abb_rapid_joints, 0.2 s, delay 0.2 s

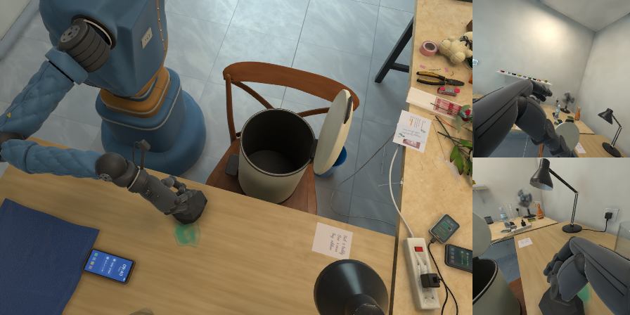R joints 127 117 -114 123 -116 39 -106, 483 -516 879, 52 46 -72, 71 -70 6, 0, tips 23 44 81, 23 47 124, 6 44 75, -13 41 67. L joints 105 35 -27 130 62 -90 102, 454 81 1272, 36 -83 -43, -90 -17 -40, 96, tips 17 13 122, 29 -106 124, 6 -107 125, -18 -107 121. Torso joints 205. Camera 667 -761 1756, -10 40 -91, 96 27 2
T_ROB_R: MoveAbsJ [127.5,116.6,-113.9,122.7,-116.2,38.7,-106.0], vmax, fine, tool0;
T_ROB_R: g_MoveTo 0.0;
T_ROB_R: Set_thumb [23.1,43.6,80.6];
T_ROB_R: Set_index [23.5,46.9,123.7];
T_ROB_R: Set_middle [5.6,43.7,75.2];
T_ROB_R: Set_ring [-13.1,40.6,67.0];
T_ROB_L: MoveAbsJ [105.5,34.6,-27.4,129.7,61.9,-89.7,101.9], vmax, fine, tool0;
T_ROB_L: g_MoveTo 96.0;
T_ROB_L: Set_thumb [16.8,12.6,122.0];
T_ROB_L: Set_index [29.1,-105.9,123.5];
T_ROB_L: Set_middle [5.6,-106.9,124.6];
T_ROB_L: Set_ring [-18.0,-107.0,121.0];
Set_torso [205.4];

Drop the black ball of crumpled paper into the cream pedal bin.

T_ROB_R: MoveAbsJ [123.0,125.4,-110.8,120.5,-102.0,34.4,-132.0], vmax, fine, tool0;
T_ROB_R: Set_thumb [23.6,44.3,81.1];
T_ROB_R: Set_index [23.5,46.7,124.0];
T_ROB_R: Set_middle [5.6,43.8,75.4];
T_ROB_R: Set_ring [-13.3,40.4,67.4];
T_ROB_L: MoveAbsJ [105.0,34.7,-27.5,129.9,61.7,-89.4,101.8], vmax, fine, tool0;
Set_torso [207.0];
